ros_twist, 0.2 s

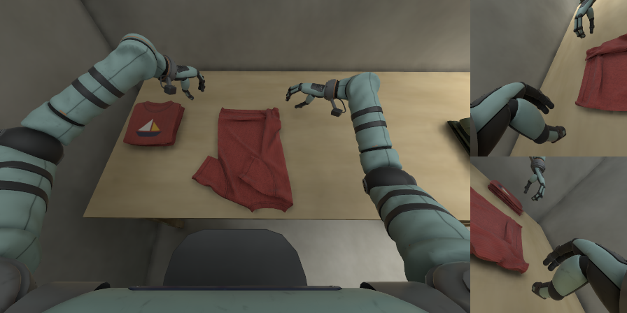R 640 -223 69, 21 37 -90, 46 78 43, 32, tips 13 17 104, 18 62 105, 4 61 105. L 617 133 131, 11 -9 -99, -75 64 -14, 34, tips 13 -16 105, 18 -63 106, 3 -63 105. Base. Head 0 50. Camera 163 0 497, 49 0 -87, 0 -100 0

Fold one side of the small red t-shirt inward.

right_twist: {linear: {x: 0.000, y: 0.058, z: 0.020}, angular: {x: -0.09, y: 0.01, z: 0.00}}
right_gripper: {position: 0.033}
right_thumb: {thumb_x: 0.000, thumb_y: -0.005, thumb_z: 0.000}
right_index: {index_x: 0.000, index_y: 0.000, index_z: 0.000}
right_middle: {middle_x: 0.000, middle_y: 0.005, middle_z: 0.000}
left_twist: {linear: {x: -0.045, y: 0.004, z: 0.002}, angular: {x: 0.00, y: 0.00, z: -0.31}}
left_gripper: {position: 0.034}
left_thumb: {thumb_x: 0.000, thumb_y: 0.000, thumb_z: 0.000}
left_index: {index_x: 0.000, index_y: 0.000, index_z: 0.000}
left_middle: {middle_x: 0.000, middle_y: 0.000, middle_z: 0.000}
cmd_vel: {linear: {x: 0.000, y: 0.000}, angular: {z: 0.00}}
head: {pan: 0.00, tilt: 0.00}
